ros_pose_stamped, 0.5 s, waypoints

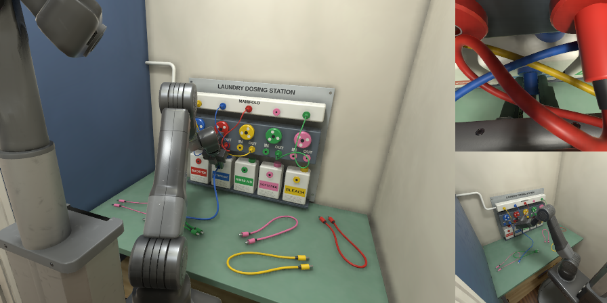R 741 118 156, 57 -2 -82, -2 -100 1, 16. Base. Camera -345 -300 663, 89 31 -35, 34 -94 4
pose: {position: {x: 0.7407, y: 0.1176, z: 0.1563}, orientation: {x: 0.954, y: -0.006, z: 0.300, w: 0.008}}
gripper: {position: 0.0164}
base: {forward: 0.0000, left: 0.0000, turn_left: 0.000}

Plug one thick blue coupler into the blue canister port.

pose: {position: {x: 0.7406, y: 0.1173, z: 0.1564}, orientation: {x: 0.954, y: -0.005, z: 0.300, w: 0.008}}
gripper: {position: 0.0303}
